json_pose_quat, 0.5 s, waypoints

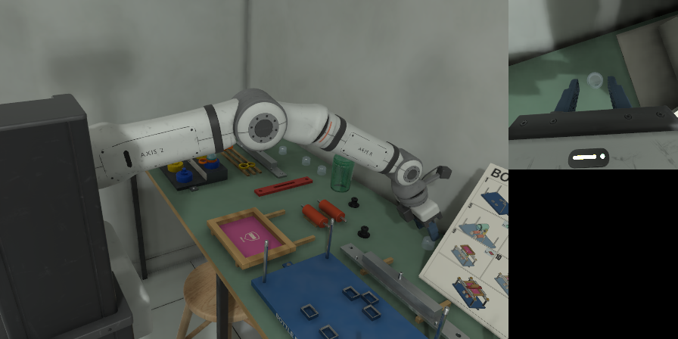R -171 -827 55, -15 -51 -85, -96 27 1, 44. Base. Camera -635 5 631, 75 -49 -45, -53 -85 3
{"arm": {"position": [-0.171, -0.827, 0.055], "rotation": [0.223, 0.582, -0.765, 0.165], "gripper": 0.044}, "base": [0.000, 0.000, 0.000]}

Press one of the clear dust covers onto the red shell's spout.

{"arm": {"position": [-0.175, -0.837, 0.025], "gripper": 0.020}}
